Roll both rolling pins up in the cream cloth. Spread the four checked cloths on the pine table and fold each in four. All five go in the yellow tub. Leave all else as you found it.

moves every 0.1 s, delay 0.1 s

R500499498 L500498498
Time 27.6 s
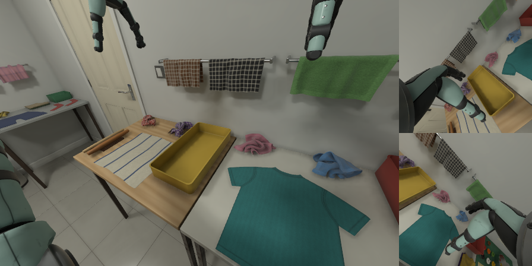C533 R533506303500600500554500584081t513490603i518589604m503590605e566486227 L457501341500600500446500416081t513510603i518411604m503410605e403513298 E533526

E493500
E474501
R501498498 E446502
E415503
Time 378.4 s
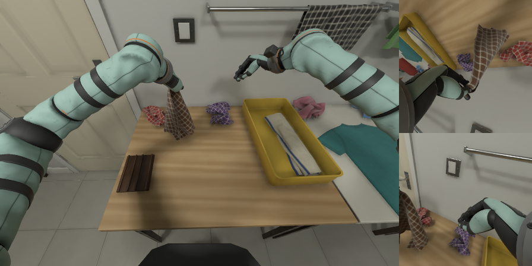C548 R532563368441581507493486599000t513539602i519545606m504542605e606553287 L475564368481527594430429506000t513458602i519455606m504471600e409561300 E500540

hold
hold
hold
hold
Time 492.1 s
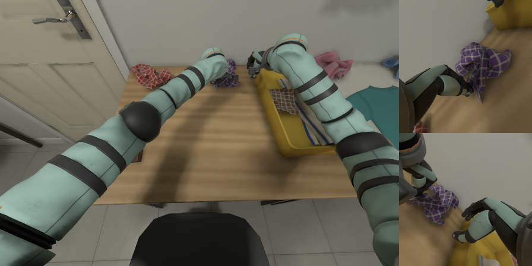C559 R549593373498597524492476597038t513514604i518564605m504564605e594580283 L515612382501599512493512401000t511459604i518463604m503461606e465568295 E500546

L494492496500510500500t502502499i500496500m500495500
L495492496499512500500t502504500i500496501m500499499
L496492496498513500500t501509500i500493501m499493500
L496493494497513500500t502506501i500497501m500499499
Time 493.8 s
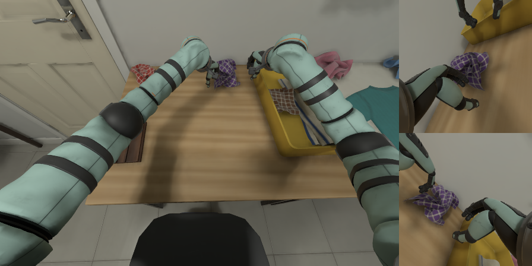C559 R549593373498597524492476597038t513514604i518564605m504564605e594580283 L512607377503600504446505416043t512488605i518433605m503433605e453571298 E500546

L502498495500493500500
L503499494499490501500
L503498494499489501500
L503498494499489500500
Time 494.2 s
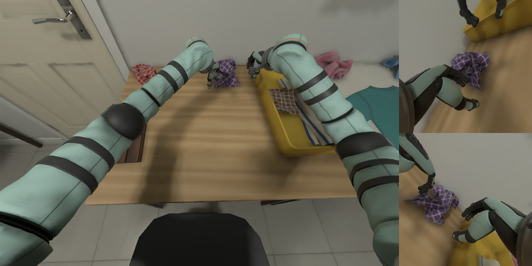C559 R549593373498597524492476597038t513514604i518564605m504564605e594580283 L513607376502600504455504411043t512488605i518433605m503432605e454571297 E500546

L502499495499489500500
L501499496499490501500
L501500496499491501500
L501503496498491500500
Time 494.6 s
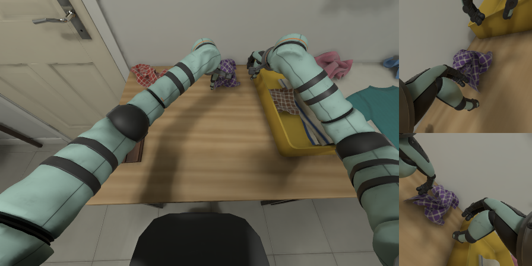C559 R549593373498597524492476597038t513514604i518564605m504564605e594580283 L514607375501600502470502405043t512488605i518433605m503432605e457571297 E500546

L500506497498492500500
L499509498499495501500
L499509497500498500500
L499507498500499500500
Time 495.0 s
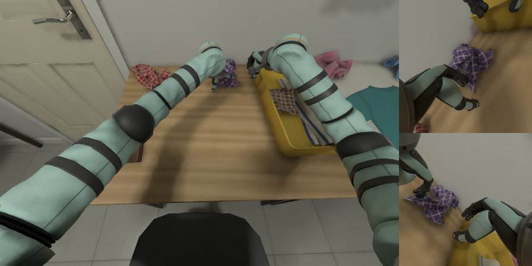C559 R549593373498597524492476597038t513514604i518564605m504564605e594580283 L515611374500600500481500402043t512488605i518433605m503432605e460571296 E500546

L499505498
hold
L498499498
hold
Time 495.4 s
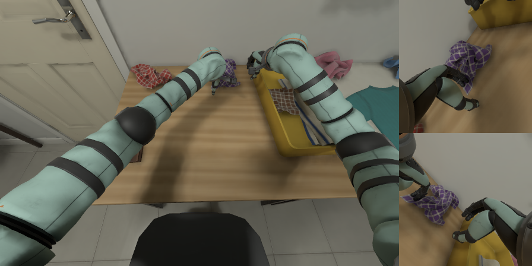C559 R549593373498597524492476597038t513514604i518564605m504564605e594580283 L515614374500600500482500402043t512488605i518433605m503432605e461572295 E500546

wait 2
L499499498
Lt500498500
L499500498t500499500i500502500m500502500
Lt500497500i500503500m500503500
Lt500496500m500501500
Lt501489498i500507499m500503499
Lt500498500i500502500m500501500
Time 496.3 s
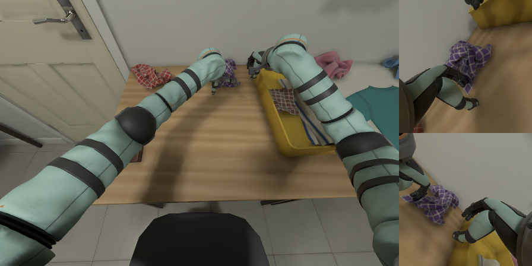C559 R549593373498597524492476597038t513514604i518564605m504564605e594580283 L515614374500600500482500402039t512486605i518434605m503434605e461572295 E500546

L498499497t501493499i500506500m500504500
L498499497t500503501i500501501m500501501
Lt500498500i500502500
Lt500490498i500507498m500503499
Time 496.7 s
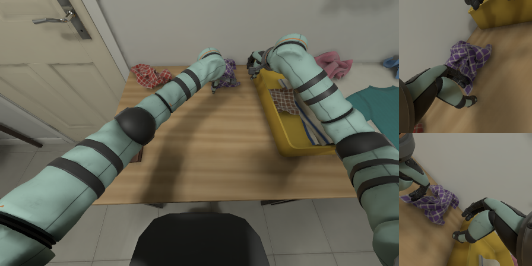C559 R549593373498597524492476597038t513514604i518564605m504564605e594580283 L515614374500600500482500402030t513480604i518438606m503437605e460572295 E500546

L498501498t500498500i500504500m500505500
hold
L499500497i500498501m500501501
Lt500496500i500502500
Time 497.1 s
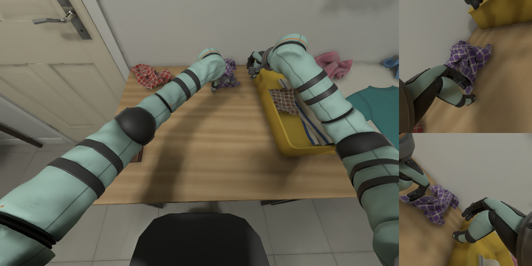C559 R549593373498597524492476597038t513514604i518564605m504564605e594580283 L515614374500600500482500402023t513477604i518442605m503441605e460572295 E500546

L498500498t500499500m500503500
Lt500498500m500501500
Lt500493498i500506499m500504499
L498500497t500499500i500503500m500504500
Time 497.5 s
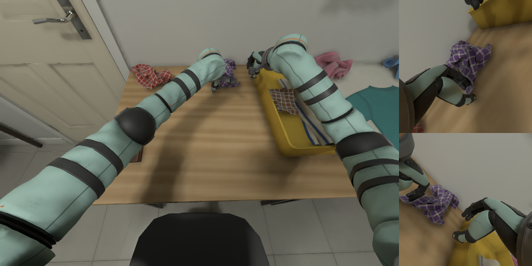C559 R549593373498597524492476597038t513514604i518564605m504564605e594580283 L515614374500600500482500402020t513476604i518444605m503442605e460572295 E500546

Lt500495499i500503499m500502500
Lt501489497i500507498m500504499
L499500498t502481493i499512496m500506498
L499500498t502478490i499514494m500507497
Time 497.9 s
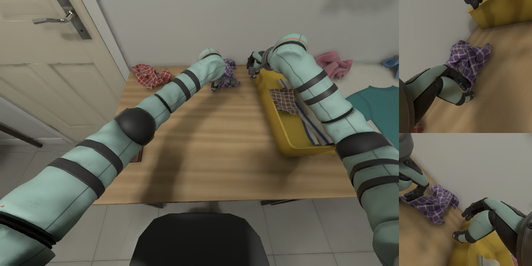C559 R549593373498597524492476597038t513514604i518564605m504564605e594580283 L515614374500600500482500402007t513468603i518450604m504446604e460573295 E500546

Lt502485493i500510496m500506498
Lt501491496i500508497m500504499
L498499498t501494498i500506499m500503500
L498500498t500496499i500505499m500502500
Lt500498500i500503500m500501500
Lt500501501i500501500m500501501
hold
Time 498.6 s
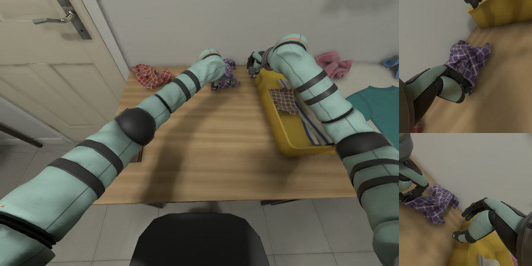C559 R549593373498597524492476597038t513514604i518564605m504564605e594580284 L515615374500600500482500402000t514462601i518454604m503450604e460573295 E500546

Lt500499500i500502500
Lt500496499i500504499m500502500
Lt501489495i499508497m500504499
L499500497t502483492i499512495m501506498
Lt503476487i499516492m501508497
L498500498t503476486i499516491m501508496
Lt503476486i499517491m500509496
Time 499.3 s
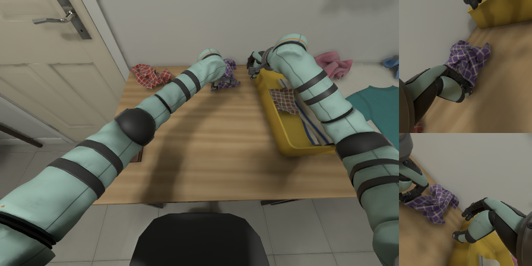C559 R549593373498597524492476597038t513514604i518564605m504564605e594580283 L515614373500600500482500402000t514462602i517455604m504452604e460573295 E500546

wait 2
Lt503476485i498518491
Lm501509496
L499499498
hold
L498498498t503475485
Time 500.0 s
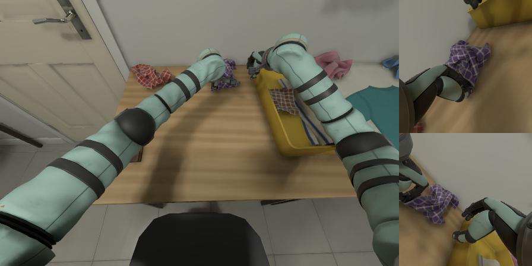C559 R549593373498597524492476597038t513514604i518564605m504564605e594580283 L515614373500600500482500402000t514461602i517455604m504454604e460573295 E500546

L498497498i499519490
L499496498
L498494498m500509496
L497493497
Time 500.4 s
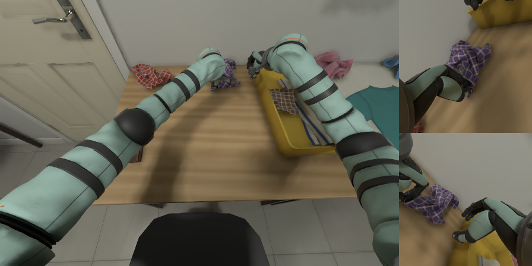C559 R549593373498597524492476597038t513514604i518564605m504564605e594580283 L515614373500600500482500402000t514461602i517455604m504454604e460573295 E500546

L496492496
L495491496
L494489495
L493488494
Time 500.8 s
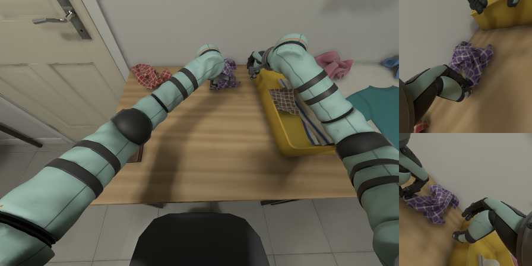C559 R549593373498597524492476597038t513514604i518564605m504564605e594580283 L513611372500600500482500402000t514461602i517455604m504454604e457574295 E500546

L491486494
L493488495
L496494497
hold
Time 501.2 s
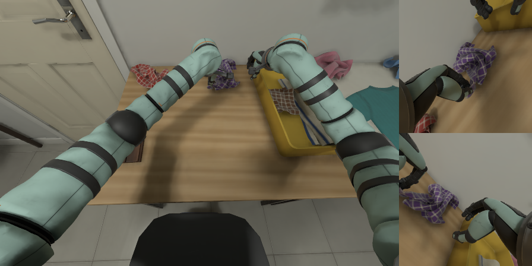C559 R549593373498597524492476597038t513514604i518564605m504564605e594580283 L511606371500600500482500402000t514461602i517455604m504454604e454575296 E500546

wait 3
L499498499
hold
hold
L496493497501500498500
L491486494503500496500
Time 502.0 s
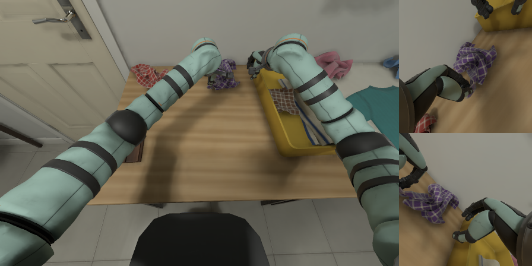C559 R549593373498597524492476597038t513514604i518564605m504564605e594580283 L510606371500600500482500402000t514461602i517455604m504454604e454575296 E500546

L487481492504500495500e479507500
L485477491504500494500e476505501
L484475490504499494500e478505500
L485475491504499494500
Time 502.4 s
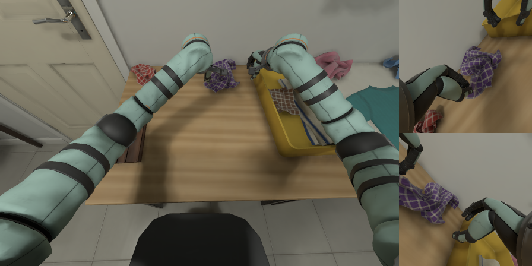C559 R549593373498597524492476597038t513514604i518564605m504564605e594580283 L506599369507600505482506402000t514461602i517455604m504454604e445579296 E500546

L486475492503500494500
L487475492503500495500
L487474492503499495500
L487474492503499495500
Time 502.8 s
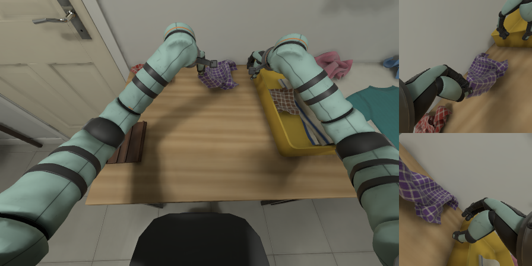C559 R549593373498597524492476597038t513514604i518564605m504564605e594580283 L500588365516598511484514402000t514461602i517455604m504454604e437581295 E500546

L487473493503499495500
L488473493503500496500
L489473493503500496500
L489474494503499496500t503474484
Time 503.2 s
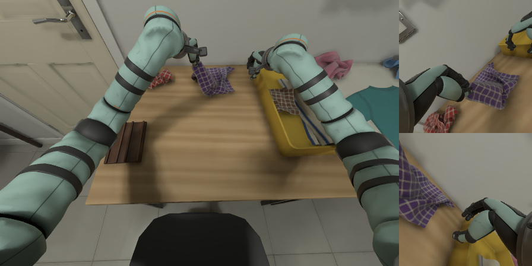C559 R549593373498597524492476597038t513514604i518564605m504564605e594580283 L496578363522596515486519403000t514461602i517455604m504454604e432580295 E500546

L491478495502499497500
L494484496501499498500
L497491498
hold
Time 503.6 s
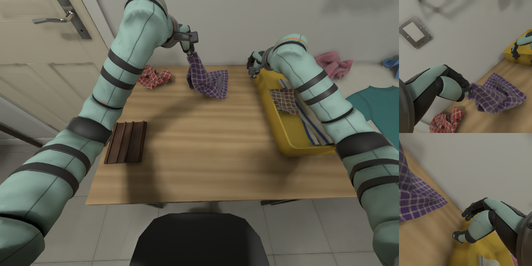C559 R549593373498597524492476597038t513514604i518564605m504564605e594580283 L492568361527594519488523403000t514461602i517455604m504454604e430578296 E500546

hold
hold
hold
hold
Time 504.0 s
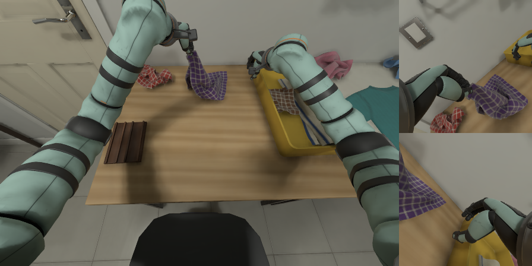C559 R549593373498597524492476597038t513514604i518564605m504564605e594580283 L491567361527594519488523403000t514461602i517455604m504454604e430578296 E500546

hold
hold
L500498498
R500493498e495499500 L500493498e499493499
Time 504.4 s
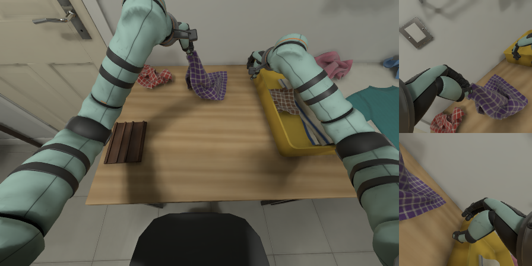C559 R549593373498597524492476597038t513514604i518564605m504564605e594580283 L491567361527594519488523403000t514461602i517455604m504454604e430578296 E500546

R500483498501500500500e492492497 L499483497501500500500e499483496
R499474497e490482496 L499475496e500475493
R499471497e489477496 L499472496e502472493
R499473498e489477497 L499473498e503473493
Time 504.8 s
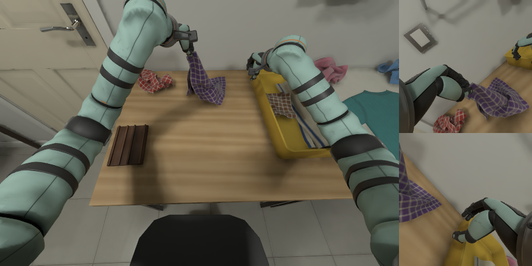C558 R549592376498597525492475597038t513514604i518564605m504564605e592581285 L492566363527594520488524404000t514461602i517455604m504454604e430577297 E500546

R500479499e489479497 L500478500e503476493
R500483500e490481496 L500483501e503478492
R499487500e489483495 L500487501e503481491
R499493500e489489496 L499494500500500500500e502488492
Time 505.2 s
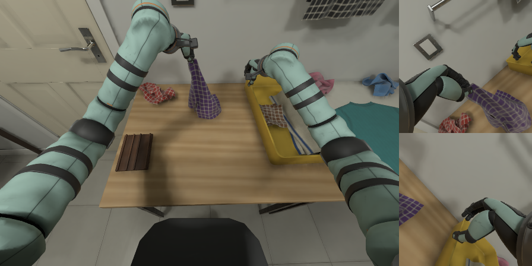C555 R549594382498597524492476597038t513514604i518564605m504564605e588584289 L492568370527594520488524404000t514461602i517455604m504454604e431577301 E500546

R499500499e492497498 L499499499e502497496
hold
R500498500499500500500
hold
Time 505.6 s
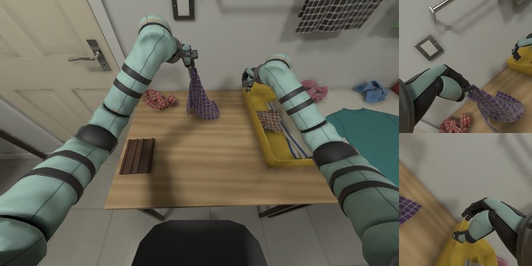C553 R549598385498597524492476597038t513514604i518564605m504564605e586586291 L492572373527594519488523403000t514461602i517455604m504454604e432580301 E500546

L499497498
hold
hold
hold
